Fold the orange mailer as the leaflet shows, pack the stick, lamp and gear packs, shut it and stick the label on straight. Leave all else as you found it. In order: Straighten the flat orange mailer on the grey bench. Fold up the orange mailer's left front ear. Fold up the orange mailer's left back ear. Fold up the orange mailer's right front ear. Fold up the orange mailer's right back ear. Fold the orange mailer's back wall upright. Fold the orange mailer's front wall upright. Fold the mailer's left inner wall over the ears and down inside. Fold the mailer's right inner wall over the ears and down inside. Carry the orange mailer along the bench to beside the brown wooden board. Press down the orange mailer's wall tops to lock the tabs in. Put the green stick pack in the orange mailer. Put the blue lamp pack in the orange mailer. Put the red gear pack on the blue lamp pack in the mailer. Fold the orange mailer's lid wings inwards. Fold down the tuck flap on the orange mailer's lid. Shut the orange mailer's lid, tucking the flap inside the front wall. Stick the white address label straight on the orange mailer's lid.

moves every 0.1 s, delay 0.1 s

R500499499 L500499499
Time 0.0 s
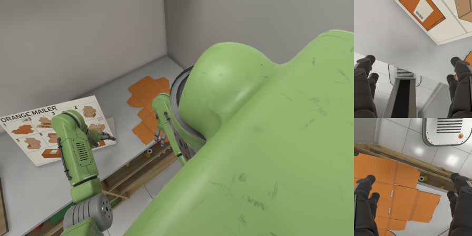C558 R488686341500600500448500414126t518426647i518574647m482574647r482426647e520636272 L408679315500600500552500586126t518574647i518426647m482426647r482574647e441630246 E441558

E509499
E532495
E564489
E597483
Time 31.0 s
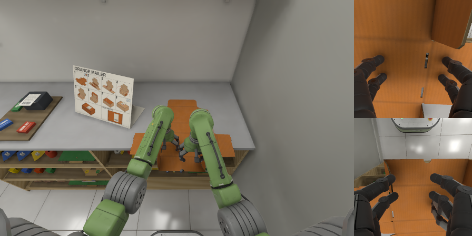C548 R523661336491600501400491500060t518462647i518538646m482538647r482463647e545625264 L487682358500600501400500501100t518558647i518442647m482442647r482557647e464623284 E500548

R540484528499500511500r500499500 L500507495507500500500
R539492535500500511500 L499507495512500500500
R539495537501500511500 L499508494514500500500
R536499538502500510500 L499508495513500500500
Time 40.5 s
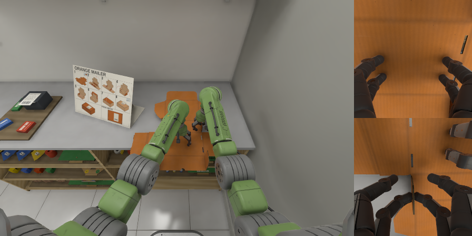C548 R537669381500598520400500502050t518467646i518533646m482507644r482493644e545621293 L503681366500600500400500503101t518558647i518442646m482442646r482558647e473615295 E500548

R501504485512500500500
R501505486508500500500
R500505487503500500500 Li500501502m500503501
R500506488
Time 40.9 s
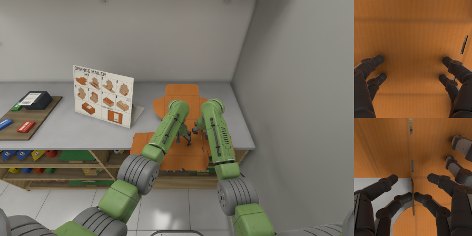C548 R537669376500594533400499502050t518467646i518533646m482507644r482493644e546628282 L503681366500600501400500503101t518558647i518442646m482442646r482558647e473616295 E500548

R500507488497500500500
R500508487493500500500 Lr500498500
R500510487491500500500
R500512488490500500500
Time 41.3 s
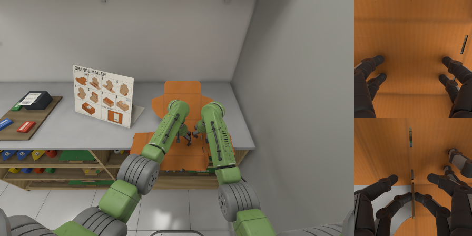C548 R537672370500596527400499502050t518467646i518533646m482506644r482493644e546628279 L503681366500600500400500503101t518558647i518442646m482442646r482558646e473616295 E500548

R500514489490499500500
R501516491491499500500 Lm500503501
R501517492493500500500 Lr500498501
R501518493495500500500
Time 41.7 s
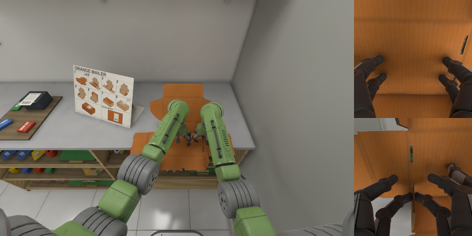C548 R537676366500599517400499502050t518467646i518533646m482507644r482493644e546627281 L503681366500600501400500502101t518558647i518442646m482441646r482558646e473616296 E500548

R501520495 Li500502502m500504501
R500519498
R500518500
R501517500m500493498r500508498
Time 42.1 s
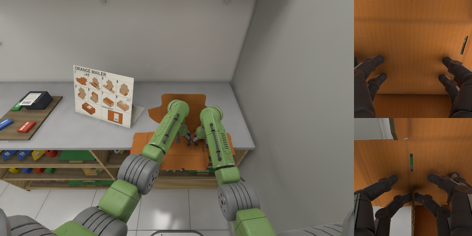C548 R537679365500599517400499501050t518467646i518533646m482506643r482493643e546629280 L503681367500600501400500502101t518558647i518442646m482442647r482558647e473616296 E500548

Rm500489497r500512497 Lm500504501
Rm500489498r500510499 Lr500499500
Rm500489499r500510500
Rr500509500 L498514497i500502502
Rm500489498r500511499 L498506496
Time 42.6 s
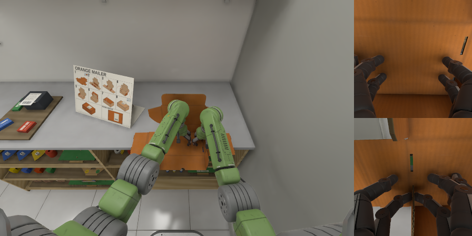C548 R537680365500598517400499501050t518467646i518533646m482506644r482493644e546629280 L503681367500600501400500502101t518558647i518442646m482442647r482557647e474616296 E500548

R501515500e500500503 L499497493500500505500e502505493
Re500503503 L502491480506500502500i500503502r500501500e495518471
Ri500500501m500491495r500510494 L504487466512500499500i500502501m500501500e488525449
Rt500501501i500499501m500488493r500512493 L505491456515500498500i500500499m500498499e483528438
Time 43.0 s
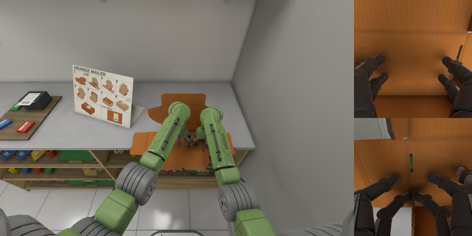C548 R537680365499599517400499501050t518467646i518533646m482506644r482493645e546629278 L503678359499600506400499501099t518558647i518443648m482445648r482557647e472619289 E500548

Rm500485491r500515492 L507497453516500499500i500499498m500497499
Rt501501501m500483490r500517490 L509502452516500500500
L510504453517500500500
Rt501502501i500499502 L511506453517500500500
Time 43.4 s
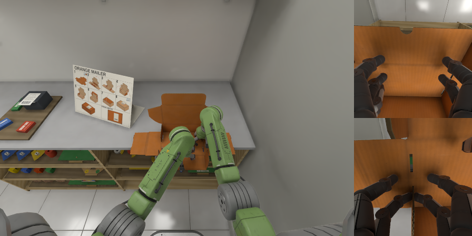C548 R537680365500599516400499501050t518467647i518533646m482506643r482493644e546629280 L507677340501595531400501501100t518558647i518443647m482443647r482558647e464630262 E500548

L511507453517500500500
L510509455517500500500
Rt500500499i500500499m500493499r500509497 L511513460517500500500
Rt500500498m500489497r500514495 L514526472515500500500
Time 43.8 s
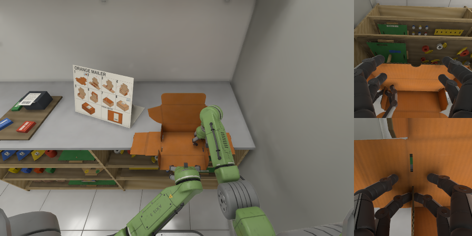C548 R537680365500599515400499501049t518467647i518533647m482506643r482492644e546629280 L511680321501584555400500501100t518558647i518442647m482442647r482558647e451635243 E500548

Ri500500498m500488497 L516537486513500500500
Rt500501498m500487496 L513537501511501500500
Rt501501499i500501500m500486495r500515493 L510529513507501499500
Rt501501501i500501502m500485494r500516493 L505514522503500499500
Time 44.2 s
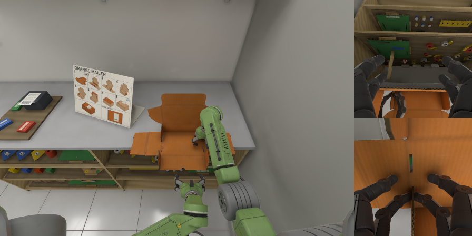C548 R537680365500599516400499501049t518467645i518533645m482506644r482492644e546629280 L517694317501572569400500501100t518558647i518442647m482442647r482558647e447639242 E500548

L501499525501500500500
Rt499499502i500500502m500493497r500509497 L500482519
Rt499499502m500489495r500515494 L499470510
Rt498499502i500501502m500485492r500516493 L500464507
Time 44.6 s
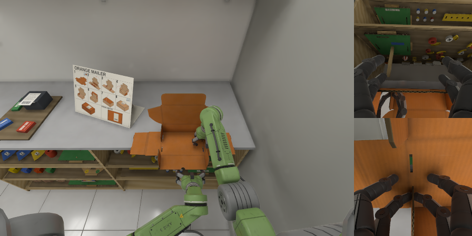C548 R537680365499599516400499502048t519468646i518532646m482506644r482492644e546629280 L517689326501571571400500501100t518558647i518442647m482442646r482558647e451640243 E500548

Rt498498502m500483491r500517492 L500464508
Rt498497502r500517491 L500468512
Rt499497501i500502502 L500473517
L501480520m500499500
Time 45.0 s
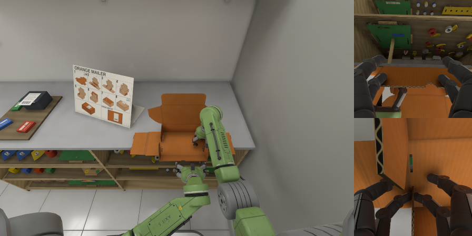C548 R537680365500599515400500502048t518468648i518532647m482506644r482492644e546628280 L517676331501571570400500501100t518558647i518442647m482442647r482557647e453637245 E500548

L501486521
Rt502499498i500501499m500491496r500512495 L501492519r500501499
R501513497t502499497i500502498m500487494r500516492 L500497516
R501509497495500499500t503498497i500503498m500484493r500517491 L500500510
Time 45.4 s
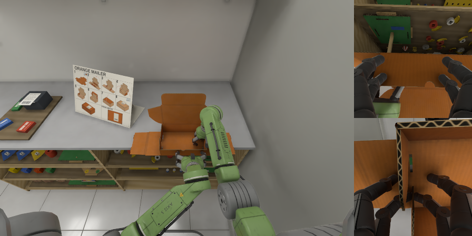C548 R537680365499599515400499502049t519468646i518533646m482506643r482493644e546629280 L518672339501571570400500501100t518558647i518442647m482442647r482558646e457637248 E500548

R501505498491500499500m500484492
R500502498489500500500t500500501i500501501r500517491
R500500498490500500500t498501502i500499501
Lr500500501
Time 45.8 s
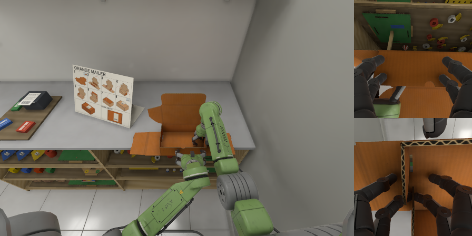C548 R537679364500600503400500502052t520467645i518535646m482506643r482493644e545624286 L518671339501571571400500501100t518558647i518442647m482442647r482559646e457637247 E500548

hold
R500502497
hold
Rt500508501i500491501m500492498r500509497
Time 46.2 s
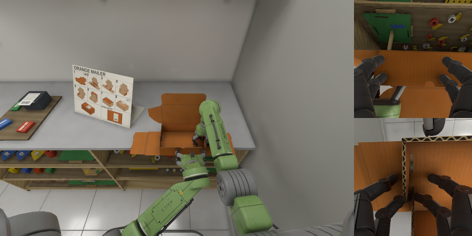C548 R537679364500600502400500502051t518467646i518534646m482506643r482493644e545623287 L517671339501571571400500501100t518558647i518442647m482442647r482559647e457637247 E500548

Rt500518501i500489501m500488495r500514494 Lm500498500
Rt500518501i500486499m500485494r500515494 Lr500499500
Rt500518499i500485498m500484492r500516492
Ri500485497m500483491r500517491
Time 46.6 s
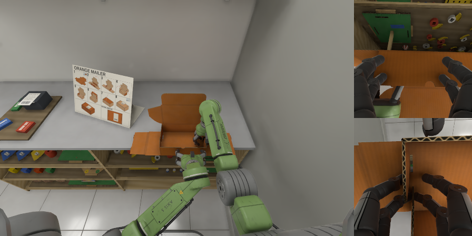C548 R537679364500600502400500502020t518485648i518521646m482506644r482492645e545623287 L517671339501571571400500501100t518558647i518442647m482442647r482558647e457637247 E500548

Rt500512497i500486497m500483490
Rt500507498i500487497
Rt500506497i500488496
hold
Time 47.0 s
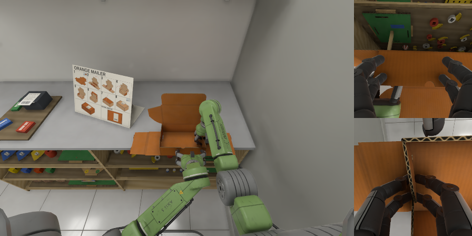C548 R537679364500600502400500502000t518494646i518509645m482506643r482492644e545623287 L517671339501571571400500501100t518558647i518442647m482442647r482558647e457637247 E500548

Rt500500499m500492497r500512495
Rt500501498m500488494r500516492 Lr500499500
Rm500485493r500517491 Lm500498500
Rt500506496m500484491
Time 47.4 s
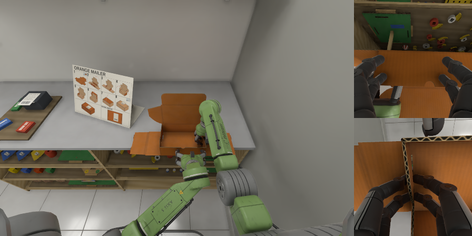C548 R537679364500600502400500502000t518491646i518506644m482506644r482492644e545623287 L517671339501571571400500501100t518558647i518442647m482442647r482558647e457637247 E500548

Rt500509496m500483490 L500500499499499500500t500497500i500503500m500502500r500497500
Rt500512496r500517491 L497493494494500499500t500491500i500508500m500508500r500492500
L493485489489500498500t500488500i500512500m500512500r500488500
L488481487485500497500t500491500i500512500m500512500r500488500
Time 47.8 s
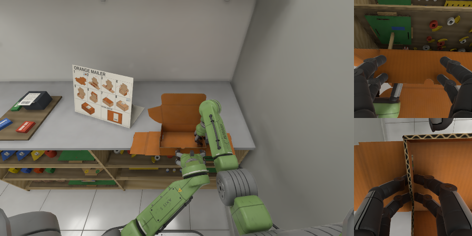C548 R537679364500600501400500502000t518493646i518507644m482506643r482493644e545623287 L516668337503576565400502501084t518550647i518450647m482449647r482551647e456635247 E500548

R500502498499500500500t500501500m500491497r500512495 L483481490484501497500t500494500i500512500m500512500r500488500
Rt500501500m500487495r500515493 L470483500484501495500t500496500i500512500m500512500r500488500
Rt500502499m500486494r500516492 L458487511484502493500t500495500i500512500m500512500r500488500
Rt500505498m500484493r500517491 L452488517484502492500t500494500i500511500m500512500r500488500
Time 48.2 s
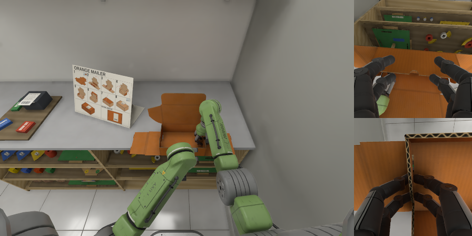C548 R537679364500600501400500502000t519492647i518506644m482506644r482493644e545623287 L507661336509587548400509502065t518544647i518462647m482462647r482538647e456631248 E500548

Rt500507496m500483491 L450489519484502492500t500491500i500505500m500505500r500495500
Rt499509495m500483490 L449491519484502492500t500488500i500504500m500505500r500495500
R500503499499500499500 L449494517485502492500t500497500i500506499m500506499r500494499
R499503499500500495500 L448500512491501492500t500487497i500524493m500524493r500476493
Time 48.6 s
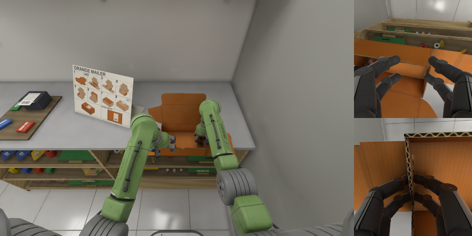C548 R537679364500600501400500502000t518493646i518507644m482506643r482492644e545623287 L482657345524595522403524502044t518532647i518472646m482471646r482528647e454623259 E500548

R498502500500500491500 L447507507497500492500t500496500i500501500m500501500r500499500
R497502500500500488500 L447511503500500492500t500488497i500510497m500510497r500490497
R497502500500500487500 L447514502501500492500t500502501i500489503m500489503r500511503
R498502501501500488500 L447516502500499492500r500509502
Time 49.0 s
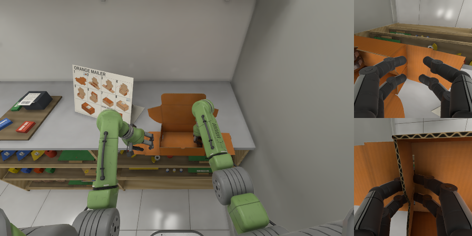C548 R537679364516599501401516502000t518493646i518507644m482505643r482492644e541623288 L459661347536591520407537502025t518523645i518482644m482481644r482518644e449623261 E500548

R499503501501500490500 L448518502500499493500
R500502500500500494500 L451521501501499494500
L454526499501499495500
L456530497502499496500
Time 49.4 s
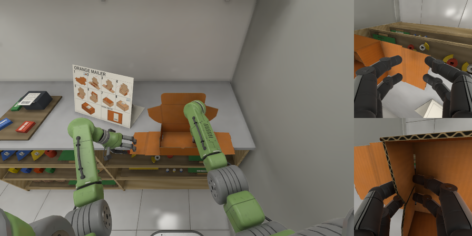C548 R537679365525597502403525502000t518492646i518506644m482505643r482492644e539623288 L440669348545587520411546501039t518527646i518473647m482473647r482527646e443625264 E500548

Rt501503500m500493498r500513495 L460533497502499497500
R500502499t501504500m500489497r500516493 L472538498501499494500
Rt502507499m500488496r500517491 L487542499501499491500
Rt501510497m500486495 L503541500501499489500
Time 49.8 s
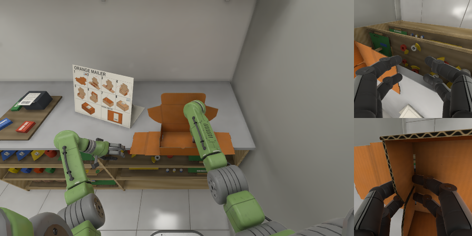C548 R537679365526597502403525502000t519491647i518505643m482505644r482492645e539623289 L425685348554581522416555501039t518527646i518473647m482472647r482528647e435629269 E500548

Rt500512495m500485493 L516537501500499487500
Rt499513494m500484492 L525527502500499485500
L528513502500499485500
L520493500500500491500
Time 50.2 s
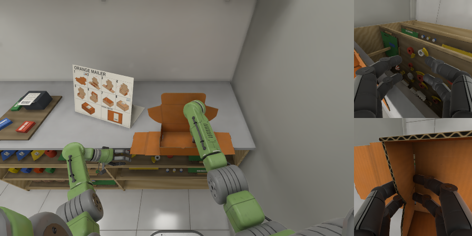C548 R537679365526597502403526502000t519494647i518507644m482504644r482491645e539623289 L434699348572566523432573501039t518527646i518473647m482472647r482528647e431633273 E500548

L510475500499501499500
L505463500498503506500
L503458500498505511500m500499500e509488497
L504458501498507514500e509488501
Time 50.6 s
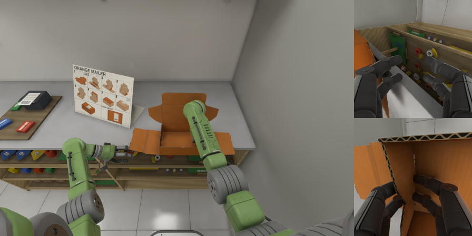C548 R537680365526597502403526502000t519494647i518507644m482504644r482491645e539623289 L436685348568571519428569502039t518527646i518473647m482473647r482528647e434630271 E500548

Re500502502 L507461503498509515500
R501503499 L510464506498510515500
L514466508498510515500
L519468512498509515500m500498500
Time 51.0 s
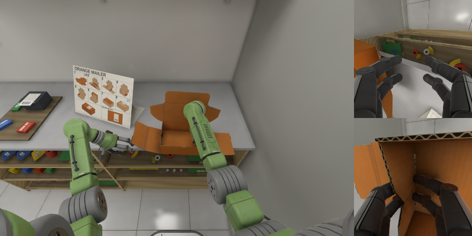C548 R537680365526597502403526502000t519494647i518507644m482504643r482490645e539624289 L439672350554583510416553510039t518527646i518473647m482473646r482528647e437626273 E500548

L524470515497508515500
L530470519496506515500
L534471521496504515500
L539477519497500513500
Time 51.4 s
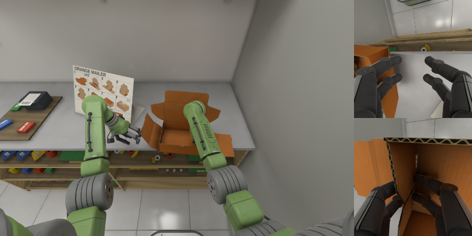C548 R537680365526597502403526502000t519494647i518507644m482504643r482490645e539624289 L449660357534594501407534517039t518527646i518473647m482472646r482528647e443617281 E500548

L541483516498495510500
L534488512499494507500
L523492508499496505500
L512496504
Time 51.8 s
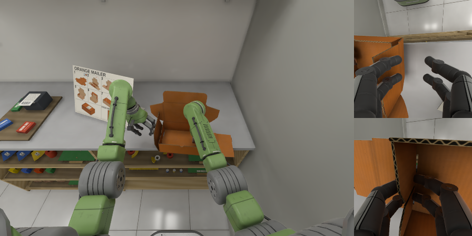C548 R537680365526597502403526502000t519494647i518508644m482504643r482490645e539624288 L464653363520598500403520511039t518527646i518473647m482472646r482528647e451610288 E500548

hold
Lm500499501
hold
hold
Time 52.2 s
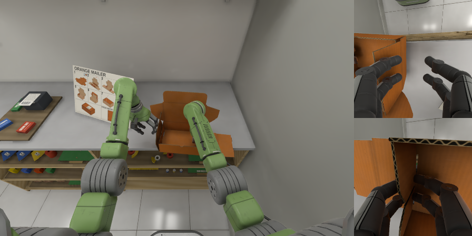C548 R537680365526597502403526502000t519494647i518508644m482504643r482490645e539624288 L466652364520598500402520510039t518527646i518473647m482472647r482528647e453609289 E500548

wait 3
Lm500500499
hold
hold
L511501498500500501500m500499500
L522503498499500501500i500499500
